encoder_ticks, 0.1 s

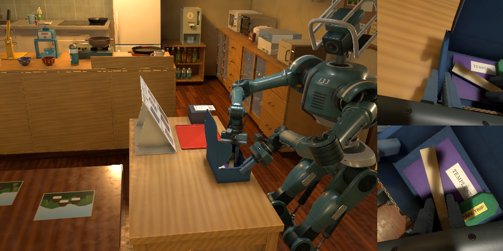R joints 70 20 -85 94 -110 75 3, 455 14 119, 9 24 -97, 94 -34 0, 23. L joints 76 41 -109 128 -164 82 103, 445 129 138, 73 0 -68, 1 -100 0, 9. Torso joints 355. Base. Camera 864 1282 847, -15 -90 -40, -99 16 3
2842,2276,1085,3114,799,2898,2080,23,2913,2512,810,3507,185,2982,3217,9,355,0,0,2048

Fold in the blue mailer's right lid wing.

2847,2277,1088,3117,804,2903,2082,32,2913,2511,810,3506,186,2983,3217,7,355,0,0,2048
